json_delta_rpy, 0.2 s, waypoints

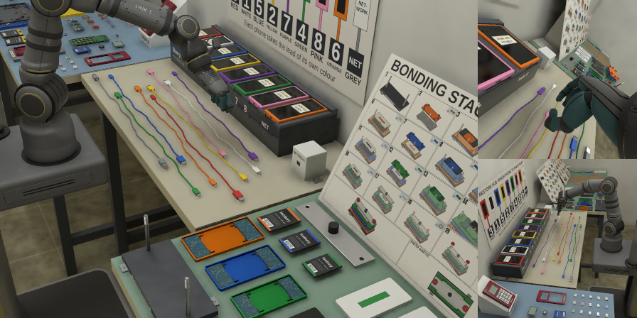R 457 -199 109, 21 5 -98, 7 -100 -3, 10, tips 14 22 90, 15 53 91, 5 36 62. Base. Camera -147 -1376 802, 41 74 -54, 88 -47 2

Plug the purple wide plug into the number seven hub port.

{"arm": {"position": {"x": 12.2, "y": -18.8, "z": -26.0}, "rotation": {"roll": 0.4, "pitch": -3.5, "yaw": -19.7}, "grip": 0.11, "thumb": {"thumb_x": 0.9, "thumb_y": 0.6, "thumb_z": 0.4}, "index": {"index_x": -0.3, "index_y": 2.8, "index_z": 0.7}, "middle": {"middle_x": 0.0, "middle_y": 0.0, "middle_z": 0.9}}, "base": {"forward": -0.1, "left": 0.0, "turn_left": 0.0}}
